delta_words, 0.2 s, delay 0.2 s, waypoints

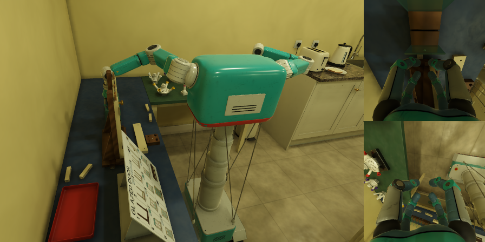R 475 545 1472, -22 95 24, -41 13 -90, 30, tips 0 -22 123, 22 0 123, 0 22 123, -21 0 123. L -385 682 1155, 0 100 0, 47 0 88, 26, tips 0 20 123, 19 0 123, 0 -20 123, -20 0 123. Base. Camera 1585, 4 55 84, 100 -7 0

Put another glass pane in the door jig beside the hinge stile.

R right 0 tipaway 0 open 1t500500500i499500500m500500500r499500501 L down 20 away 10 tipaway 0 close 1t500500500i500500500m500500500r500500501 B501500500
